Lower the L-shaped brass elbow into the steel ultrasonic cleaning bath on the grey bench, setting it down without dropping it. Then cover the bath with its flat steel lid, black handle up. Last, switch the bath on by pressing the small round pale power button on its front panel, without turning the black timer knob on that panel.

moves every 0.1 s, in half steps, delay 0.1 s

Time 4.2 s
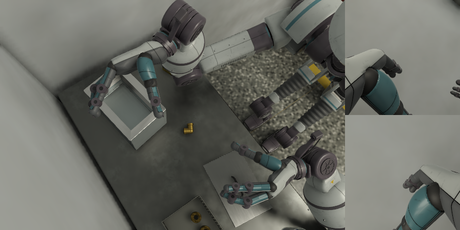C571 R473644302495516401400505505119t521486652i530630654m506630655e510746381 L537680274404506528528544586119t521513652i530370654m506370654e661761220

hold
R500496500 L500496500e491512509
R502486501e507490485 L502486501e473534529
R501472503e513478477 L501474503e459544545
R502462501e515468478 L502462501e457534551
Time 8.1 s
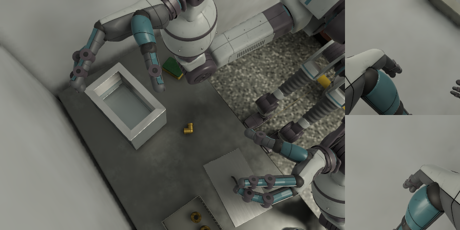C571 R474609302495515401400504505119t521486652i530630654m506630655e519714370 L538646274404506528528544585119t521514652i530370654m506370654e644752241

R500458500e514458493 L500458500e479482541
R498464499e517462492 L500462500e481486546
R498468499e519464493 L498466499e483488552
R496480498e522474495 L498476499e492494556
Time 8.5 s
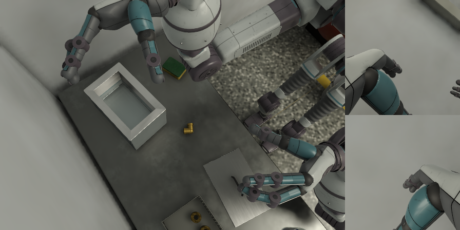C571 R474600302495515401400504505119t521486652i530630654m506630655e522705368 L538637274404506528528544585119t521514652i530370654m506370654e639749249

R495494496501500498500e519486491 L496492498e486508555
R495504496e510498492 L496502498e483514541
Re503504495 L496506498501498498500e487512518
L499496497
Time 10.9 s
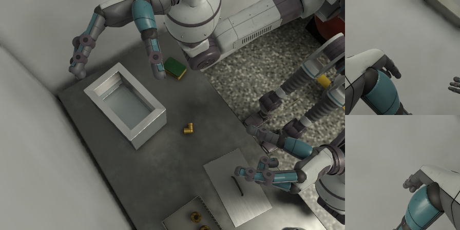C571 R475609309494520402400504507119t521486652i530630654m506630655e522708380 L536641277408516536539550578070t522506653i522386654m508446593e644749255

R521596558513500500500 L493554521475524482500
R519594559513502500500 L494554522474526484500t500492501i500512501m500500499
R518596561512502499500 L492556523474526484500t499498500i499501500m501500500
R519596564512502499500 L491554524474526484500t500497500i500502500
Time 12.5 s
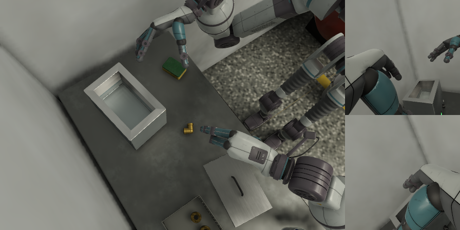C571 R491691360487551415401502516119t521486652i530630654m506630655e558766438 L531692299457579543583554485056t521494653i522390655m508446593e664724229

R519596559513502500500 L493556530471524500500
R519596559512502499500 L493558530471522502500
R519594559512502499500 L493558530471524502500
R519594559512502499500 L493560530471524504500
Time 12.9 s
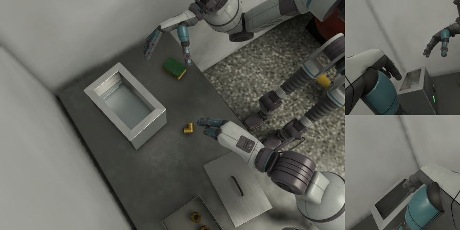C571 R495711373487558420402501517119t521486652i530630654m506630655e578774451 L529705305463587532578548460056t521494653i522390655m508446593e659723230

R519590555512502499500 L493558530471524506500
R515572544509502500500 L496560529471524506500
R510550531507502499500 L496558529472524509500
R506526516 L494562528473524510500
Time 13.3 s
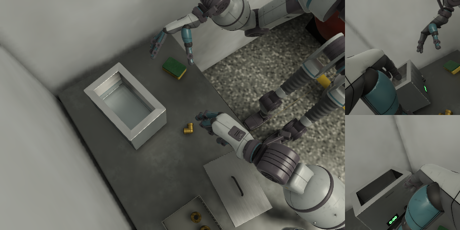C571 R498728384485563424402500519119t521486652i530630654m506630655e599779461 L528718310463591519567540437056t521494653i522390655m508446593e654723231

R502510505 L493562530473524510500
L496562529473524512500e486506507
L496562529474524514500e490508507
L496560527475524515500
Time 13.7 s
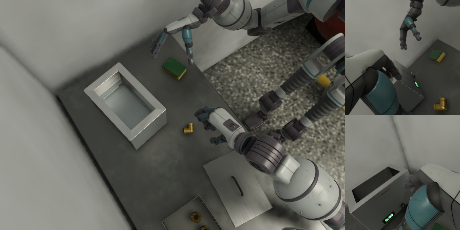C571 R499730385486564425402500519119t521486652i530630654m506630655e602779463 L527731316458590508551531419056t521494653i522390655m508446593e651725234

L498560528475522515500
L498560528476522518500
L496560529476524518500
L496560527476524518500
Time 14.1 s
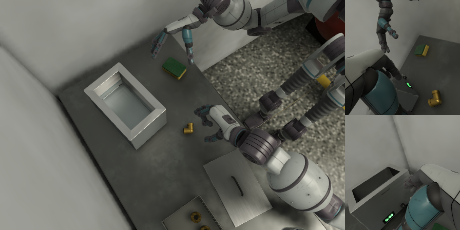C571 R499730385486564425402500519119t521486652i530630654m506630655e602779463 L526743322448585500533520408056t521494653i522390655m508446593e650729236

L496562527477524516500
L497560525477524516500
L497556525479522517500
L498546519483518514500
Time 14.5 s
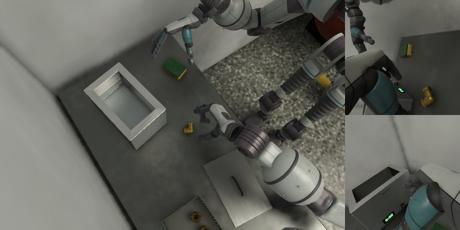C571 R499730385486564425402500519119t521486652i530630654m506630655e602779463 L524756327438578497514507401056t521494653i522390655m508446593e649732239

L499532513487512509500
L499514506494506504500
hold
hold
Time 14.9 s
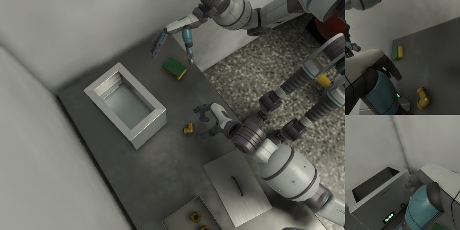C571 R499730385486564425402500519119t521486652i530630654m506630655e602779463 L524761330433574496506500400056t521494653i522390655m508446593e648734240

L500500500500500500500
L498504499t500499500
L495524497t500496500i500503500
L489548495
L485566495t500496500i500503500
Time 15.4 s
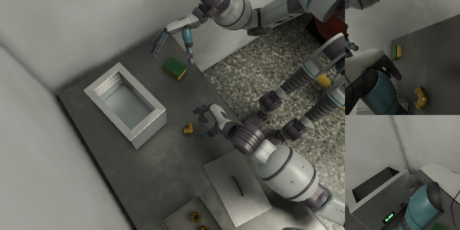C571 R499730385486564425402500519119t521486652i530630654m506630655e602779463 L523765329433574496506500400053t521492653i522391655m508446593e648734240

L479568493t500496500i500503500
L480554495t500496500i500503500
L483536499t500496500i500503500
L491518500t500496500i500503500
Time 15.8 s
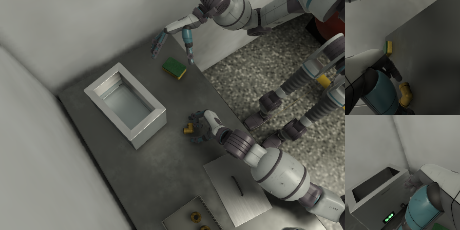C571 R499730385486564425402500519119t521486652i530630654m506630655e602779463 L519777328433574496506500400047t522488653i522395655m508446593e648739244

R500500500 Lt500496500i500503500
L500500500t500496500i500504500
Lt500497500
Lt500497500i500504500
Lt500497500i500504500
Lt500496500i500504500
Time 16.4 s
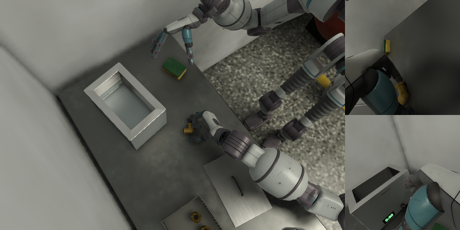C571 R499730385486564425402500519119t521486652i530630654m506630655e602779463 L518779328433574496506500400038t522482653i522401655m508446593e648740244

Li500505500
Lt500496500i500505500
Lt500496500i500506500
Lt500496500i500506500
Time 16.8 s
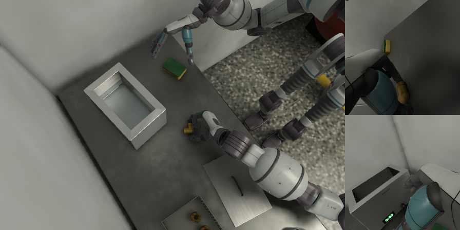C571 R499730385486564425402500519119t521486652i530630654m506630655e602779463 L518779328433574496506500400031t522478653i522406655m508446593e648740244

Lt500496500i501507500
Lt500496500i501507500
Lt500496500i501507500
Lt500499500i500502500
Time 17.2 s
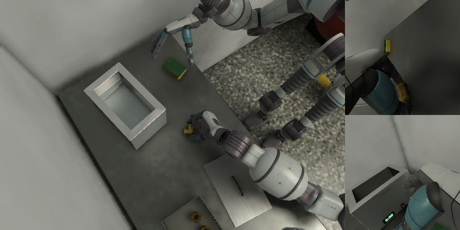C571 R499730385486564425402500519119t521486652i530630654m506630655e602779463 L518779328433574496506500400024t521474654i523413655m508446593e648740244

Lt501487497i502514496m500500498
Lt502473493i504527492m500501496
Lt503463488i505535487
L500496500m500500496
L500476500t503464488i506535487m500500496
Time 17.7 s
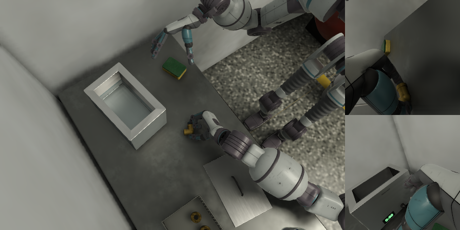C571 R499730385486564425402500519119t521486652i530630654m506630655e602779463 L518779328433574496506500400020t521471653i522416655m508446590e648740244

L497450501500498500500m500500496
L492422503500496496500m500500496e473466487
L487406505502494492500e459456490
L480394506503490488500m500500496
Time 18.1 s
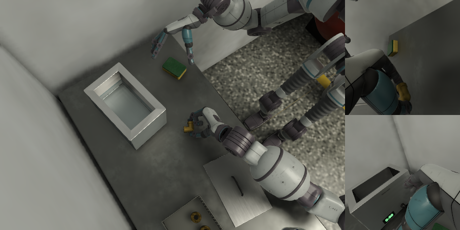C571 R499730385486564425402500519119t521486652i530630654m506630655e602779463 L517767328434575495508500400020t521471653i522416655m508446584e645736243

L479396508502488486500
L478394510502488486500m500500496
L474394508502488486500
L470398508502486486500m500499498
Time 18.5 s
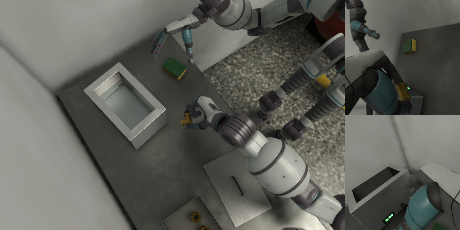C571 R499730385486564425402500519119t521486652i530630654m506630655e602779462 L513745330442581491516501401020t521471653i523416655m509446580e634726242

L459400512503486484500
L446408517504486482500
L430420518504484482500
L415442522505484485500
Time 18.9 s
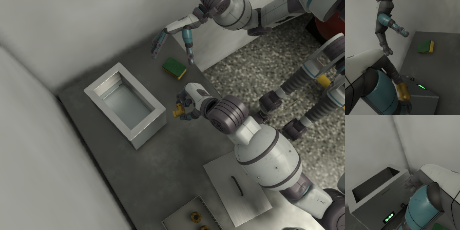C571 R499730385486564425402500519119t521486652i530630654m506630655e602779463 L504725332454588488526501404020t521471653i523416655m509445579e618714246

L404462526505484485500
L397484527505484485500e418456568
L393498526504486486500e424460573
L393512526505486489500e431470578
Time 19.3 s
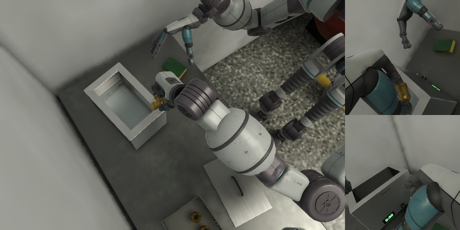C571 R499730385486565425402500519119t521486652i530630654m506630655e602779462 L484719337467594487537500407020t521471653i523416655m509445579e599703259

L396518525505486489500
L400520526505488489500e438458582
L405520524504490491500e443434575
L424514518503490495500e457432559
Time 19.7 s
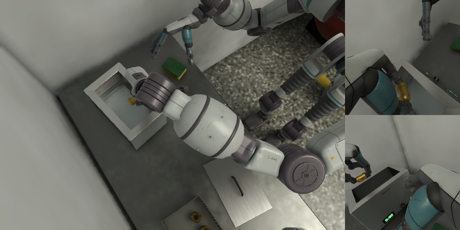C571 R499730385486565425402500519119t521486652i530630654m506630655e602779463 L463722343478597489545500411020t521471653i523416655m509445579e584695277

L447508511501492498500e471450544
L474506503e486476520
L490504498
hold
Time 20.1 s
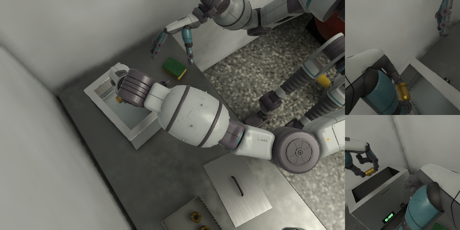C571 R499730385486564425402500519119t521486652i530630654m506630655e602779463 L454724345481598489549499413020t521471653i523416655m509445579e577684287

hold
hold
hold
L502522496e503500493
L502546492e506500487
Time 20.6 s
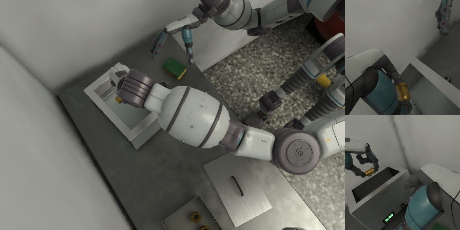C571 R499730385486564425402500519119t521486652i530630654m506630655e602779463 L454724345481597489549500413020t521471653i523416655m509445579e577684287

L501570489e504498486
L498582490e504498491
L495590491e502516501
L494590493e499536511
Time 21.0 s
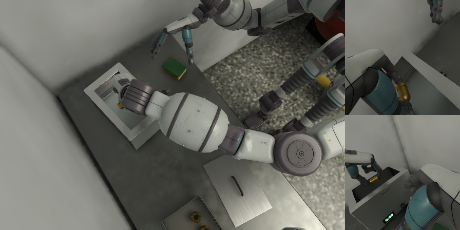C571 R499730385486564425402500519119t521486652i530630654m506630655e602779463 L454737343481597488549499413020t521471653i523416655m509445579e578684285

L493586497e499544517
L493572497e501538518
L496554498t504463488i507537486m500499500e500530515
L498540499e501522512
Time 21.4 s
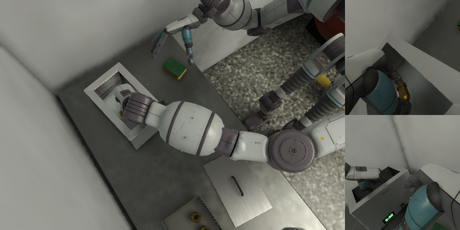C571 R499730385486564425402500519119t521486652i530630654m506630655e602779463 L452755342481597489549500413020t521471653i523416655m509445579e578692288

L498530499e499516511
L498526499e498514508
L498516499
hold
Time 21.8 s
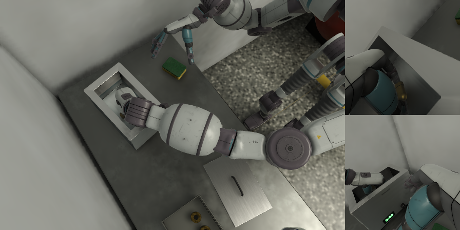C571 R499730385486564425402500519119t521486652i530630654m506630655e602779463 L452761342480597489549500413020t521471653i523416655m508444579e578695290

hold
hold
Lt504464489
Lt503474493i504526492m500501503
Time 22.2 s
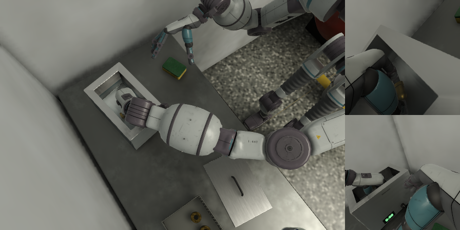C571 R499730385486564425402500519119t521486652i530630654m506630655e602779463 L452762342480597488549499413020t521471653i523416655m508444579e578695290

Lt501495499i500504499m500500507
Lt501510500i499488500m500501512
Lt501512500i499486500m500501510
Lt501513500i499486499
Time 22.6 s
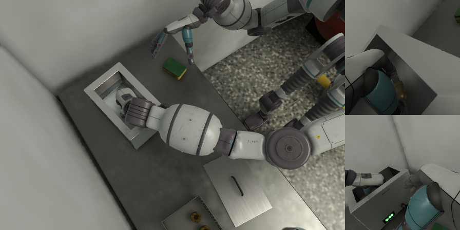C571 R499730385486564425402500519119t521486652i530630654m506630655e602779463 L452763342480597488549499413023t521472653i522413655m509445586e578696290

Lt500506500i499494499m500500503
Lt500501500i500499500
hold
hold
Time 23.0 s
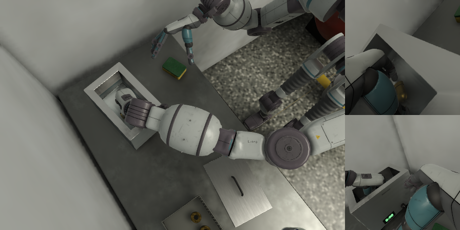C571 R499730385486564425402500519119t521486652i530630654m506630655e602779463 L452763342480597488549500413040t522484653i521400654m508446593e578696291

Li500501500
hold
hold
L502480501
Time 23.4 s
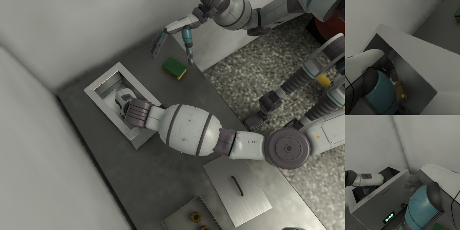C571 R499730385486564425402500519119t521486652i530630654m506630655e602779463 L452763342480597488549500413039t522483653i522401654m508446593e578696291

L504460502
L505434503
L509420504501500498500e501454478
L508404506e501442478
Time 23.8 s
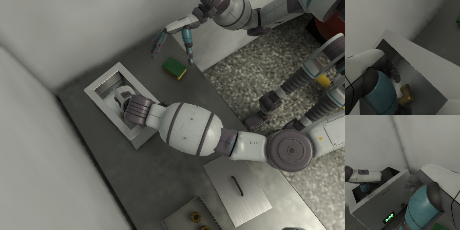C571 R499730385486564425402500519119t521486652i530630654m506630655e602779463 L452755342480597488549500413039t522483653i522401654m508446593e578692288

L509402504
L509406504
L507412503
L505430504
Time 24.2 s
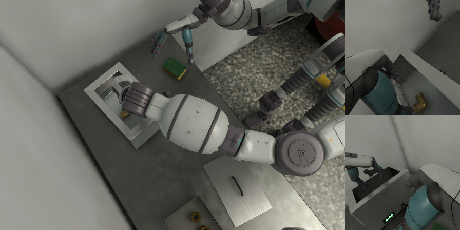C571 R499730385486564425402500519119t521486652i530630654m506630655e602779463 L454735343481597489549500413039t522483653i522401654m508446593e578681284

L503452503e499466497
L501476503e501480498
hold
hold
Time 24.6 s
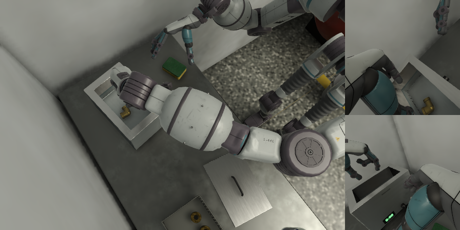C571 R499730385486564425402500519119t521486652i530630654m506630655e602779462 L455724344481597489549500413039t522483653i522401654m508446593e578674283

hold
hold
L500500500
hold
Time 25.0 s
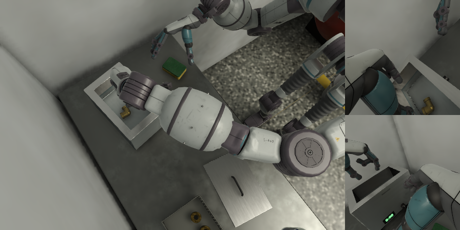C571 R499730385486564425402500519119t521486652i530630654m506630655e602779463 L455724344481598489549500413039t522483653i522401654m508446593e578675283

hold
hold
hold
hold
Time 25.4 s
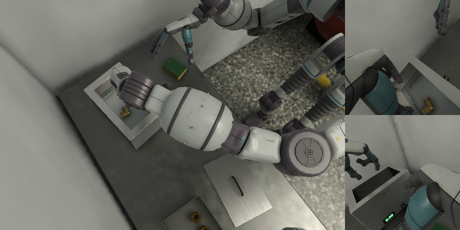C571 R499730385486564425402500519119t521486652i530630654m506630655e602779463 L455724344481598489549500413039t522483653i522401654m508446593e578675283

hold
hold
hold
hold
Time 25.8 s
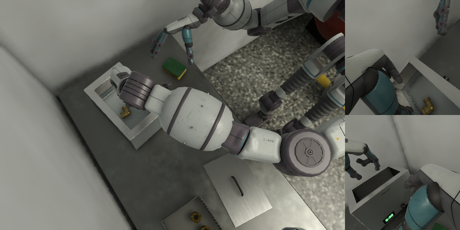C571 R499730385486564425402500519119t521486652i530630654m506630655e602779463 L455724344481598489549500413039t522483653i522401654m508446593e578675283

hold
hold
Lt500503501i500496501m500500505
Lt500512502i503487502m499496525
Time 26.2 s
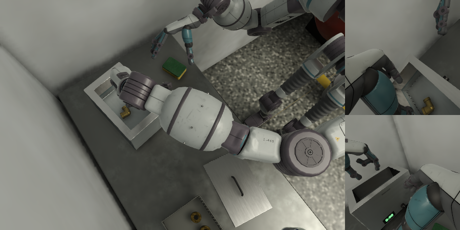C571 R499730385486564425402500519119t521486652i530630654m506630655e602779463 L455724344481598489549500413039t522483653i522401654m508446593e578675283

Lt500522501i506475501m497469551
Lt500523499i506475498m497441552
Lt500519497i506483497m499431534
Lm500453511
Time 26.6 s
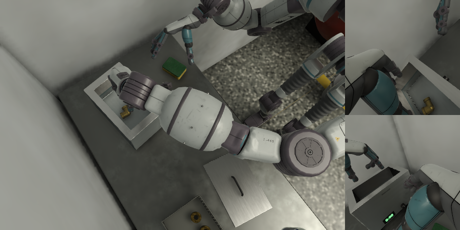C571 R499730385486564425402500519119t521486652i530630654m506630655e602779463 L455724344481598489549500413085t521503654i527377655m506419644e578675283

Li502497499m500477501
hold
L503500497500498500500t500499500i500502500m500502499
L523502484504492502500t500495501i500505501m500507500
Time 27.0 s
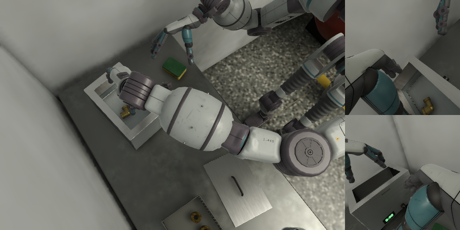C571 R499730385486564425402500519119t521486652i530630654m506630655e602779463 L455724344481598489549500413119t521513652i530371654m505371655e578675283

L546506468505484504500t500492501i500508501m500510500
L572510450506476505500t500490501i500509501m500511501
R502498496 L589510440510472507500t500490500i500510500m500511500e581496377
L597510437513470506500t500490500i500510500m500511500
